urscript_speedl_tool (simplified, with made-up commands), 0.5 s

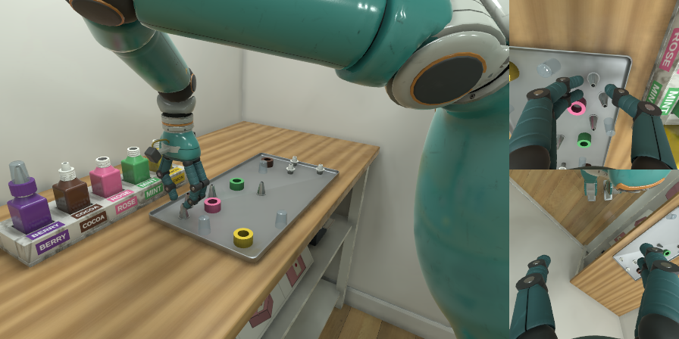R 415 7 702, 0 100 0, -95 0 -31, 126, tips 0 -75 146, 12 74 147, -12 74 147. L -142 317 591, 0 100 0, -86 0 50, 31, tips 0 24 145, 12 -23 146, -12 -24 147. Base. Camera 1170, 1 39 92, 100 -3 0

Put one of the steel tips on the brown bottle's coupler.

right: speedl(in_tool([0.000, 0.000, 0.000, 0.00, 0.00, 0.00]), a=5)
right: rq_move(0)
right: set_thumb([0.000, 0.000, 0.000])
right: set_index([0.000, 0.000, 0.000])
right: set_middle([0.000, 0.000, 0.000])
left: speedl(in_tool([0.000, -0.001, 0.049, 0.00, 0.00, 0.00]), a=5)
left: rq_move(211)
left: set_thumb([0.000, -0.003, -0.001])
left: set_index([0.000, 0.002, -0.001])
left: set_middle([0.000, 0.003, -0.001])
set_base([0.000, 0.000, 0.000])
